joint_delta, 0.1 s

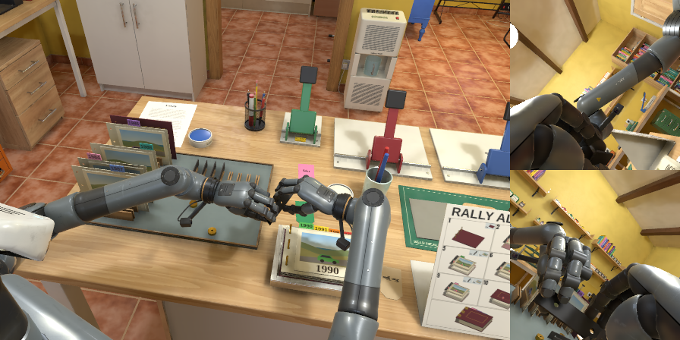R joints 48 32 -13 69 119 -78 -66, 645 -63 175, 0 73 -68, 2 68 73, 20, tips 16 29 124, 25 66 125, 6 66 125, -14 42 56. L joints 40 45 -36 107 119 -30 -69, 582 -52 176, 36 -72 -59, 7 65 -76, 12, tips 17 -33 123, 25 -61 124, 6 -61 124, -13 -40 64. Torso joints 555. Base. Camera 12 -329 870, 66 37 -65, 50 -86 3

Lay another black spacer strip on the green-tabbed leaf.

R500500500500500500500485t501510497i500496499m500495498r500500500 L500500500500500500500501t500500500i500500500m500500500r500500503 B500500500
